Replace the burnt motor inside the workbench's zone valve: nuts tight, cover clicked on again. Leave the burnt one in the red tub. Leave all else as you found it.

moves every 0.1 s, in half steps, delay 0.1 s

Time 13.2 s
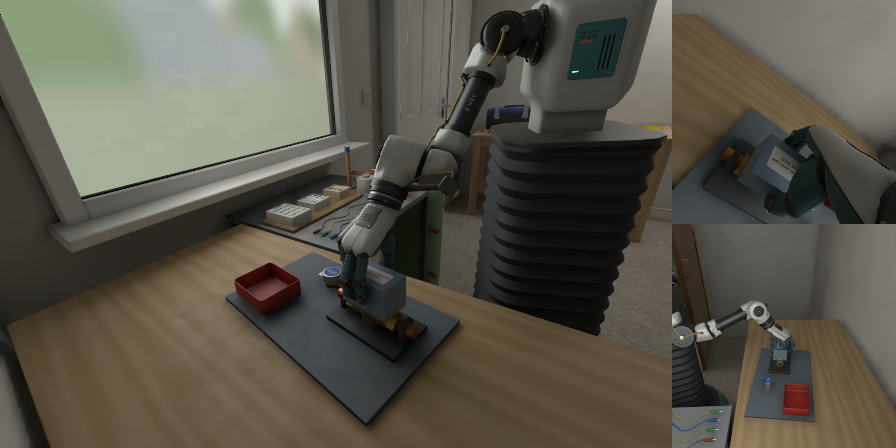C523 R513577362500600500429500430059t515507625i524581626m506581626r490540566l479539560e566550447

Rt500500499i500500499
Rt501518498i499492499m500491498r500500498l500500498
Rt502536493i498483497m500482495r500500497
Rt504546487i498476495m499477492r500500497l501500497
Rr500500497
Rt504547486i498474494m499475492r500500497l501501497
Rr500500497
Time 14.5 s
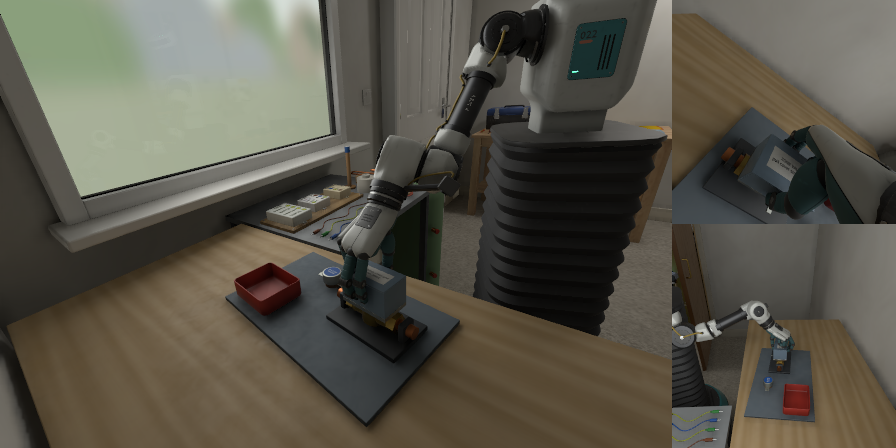C523 R513577362501600500429501430053t515511624i524579625m506579625r491540558l479540553e566550447

R502478501r499501499l500501499
R502472501
R503478502
R504486500r500501499
hold
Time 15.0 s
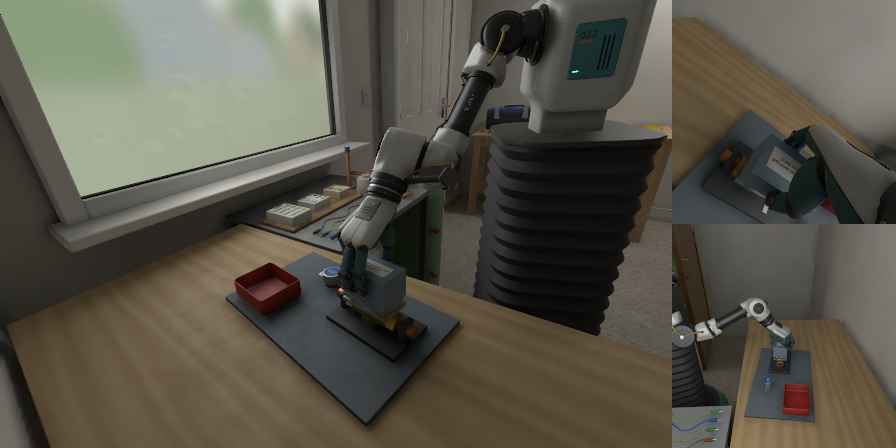C523 R513573362500600500429500430053t515511624i524579625m506579625r490541557l478541551e565549447

R502496501
R502496501
hold
hold
R503472502
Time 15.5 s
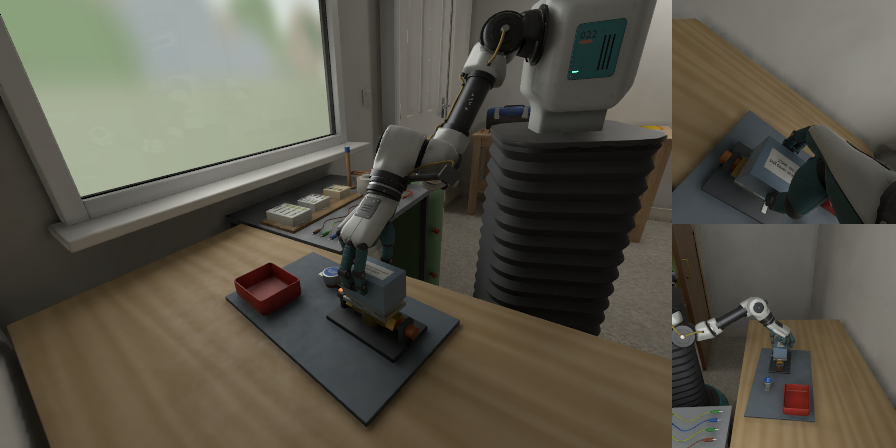C523 R513573362500600500429500430053t515511624i524579625m506579625r490542556l478541551e565549447

R501448498
R488426488
R474424474499500502500
R449444450
R433478433499500502500
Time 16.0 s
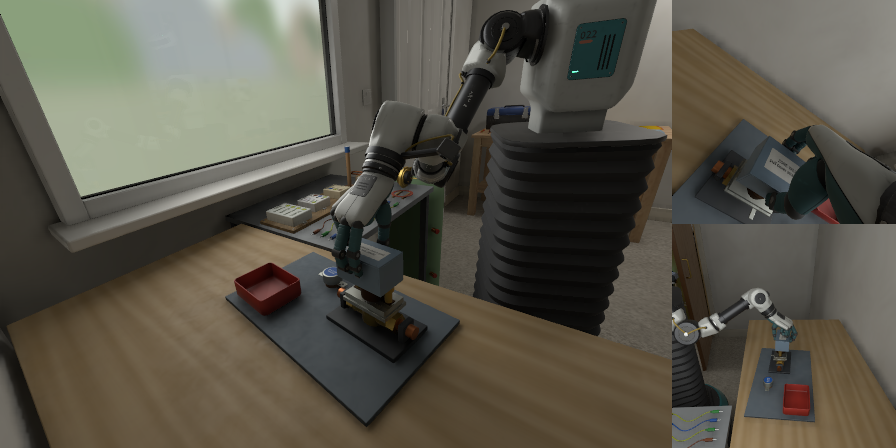C523 R509560358500600499429499430053t515511624i524579625m506579625r490542556l478541551e561543438

R427510424499500502500
R435536434498500503500
R460568459
R483594482498500503500
R498604499
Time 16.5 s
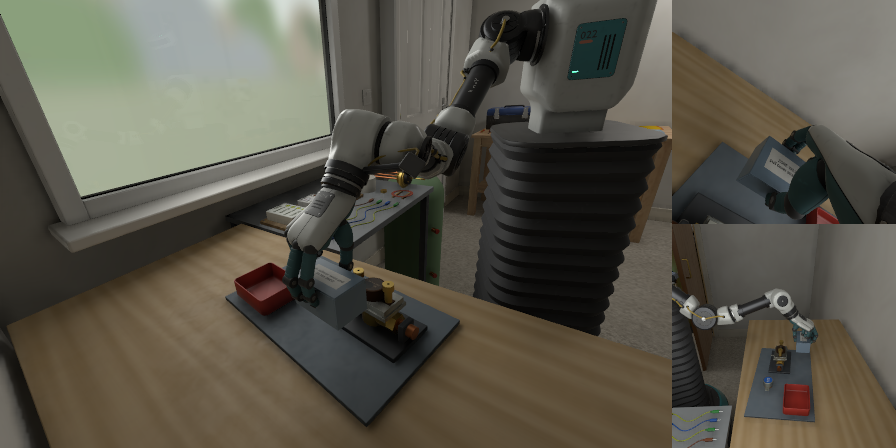C523 R494566343499600499429499430053t515511624i524579625m506579625r490542556l478541551e560533424

R503598502
R505578503
R503556502
R503534502
R503520502
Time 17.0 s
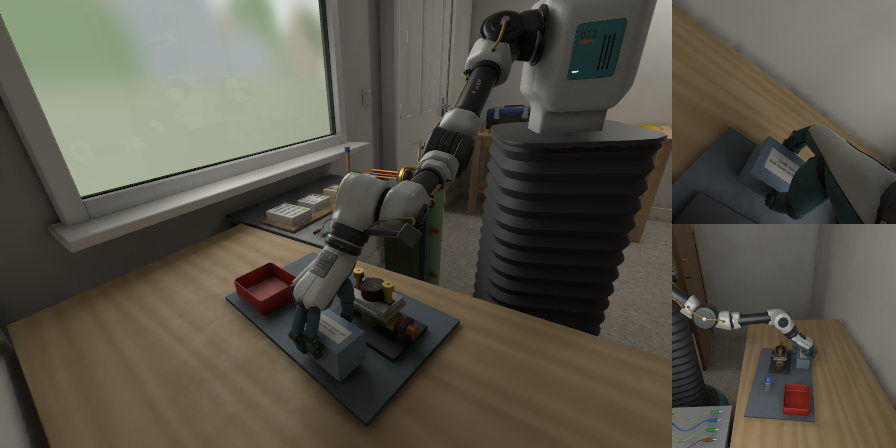C523 R494588343498600499429498430053t515511624i524579625m506579625r490542556l478541551e563535423

R503508502
hold
R503506502
hold
hold
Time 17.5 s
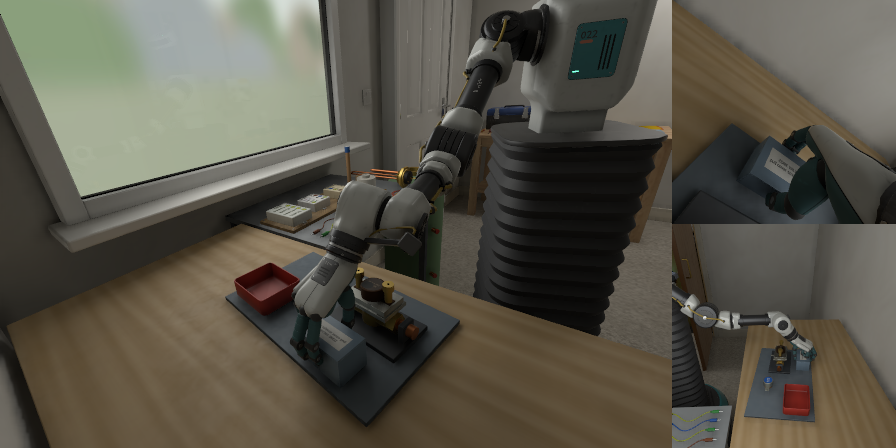C523 R494590343498600499429498430053t515510624i524578625m505578625r490542556l478541551e564534422

R503502502
R503498502
hold
R503498502
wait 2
Rt501526496i499487498m500487497
Rt500499500i500499500m500499500
Rt500498500i500502500m500502500
